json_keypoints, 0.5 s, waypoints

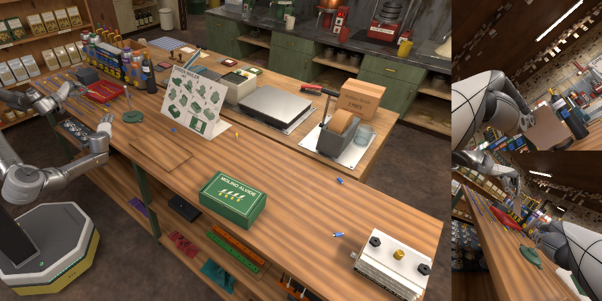R 475 -322 74, 33 41 -85, 54 66 53, 38, tips 30 105 101, 29 152 109, 5 166 110, -19 156 105. L 567 -1 185, 88 9 -47, -47 -5 -88, 0, tips 18 -45 133, 18 -56 135, 7 -48 68, -11 -47 60. Base. Camera 17 -1492 935, 58 49 -65, 65 -76 0
{"right": {"points": [434.8, -371.6, 175.5, 459.3, -341.4, 58.3, 490.4, -303.3, 89.0], "thumb": [30.5, 104.7, 101.0], "index": [28.8, 151.9, 108.7], "middle": [4.9, 165.8, 110.2], "ring": [-19.2, 156.5, 104.9]}, "left": {"points": [461.2, -11.8, 241.5, 561.8, -1.5, 176.1, 571.2, -0.5, 193.8], "thumb": [17.8, -45.4, 133.3], "index": [17.9, -56.5, 135.0], "middle": [6.9, -48.3, 68.0], "ring": [-10.8, -46.8, 60.4]}, "base": [0.0, 0.0, 0.000]}

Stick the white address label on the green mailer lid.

{"right": {"points": [434.4, -372.6, 175.0, 459.2, -342.8, 57.9, 490.6, -305.5, 88.1], "thumb": [30.5, 104.2, 101.6], "index": [29.0, 155.3, 104.4], "ring": [-19.2, 156.9, 105.3]}, "left": {"points": [461.2, -13.9, 241.6, 561.8, -3.4, 176.2, 571.2, -2.5, 193.8], "thumb": [18.3, -59.5, 127.6], "index": [20.6, -41.8, 128.1], "middle": [6.9, -48.3, 67.9], "ring": [-10.8, -46.9, 60.5]}, "base": [-1.8, -44.6, -0.001]}
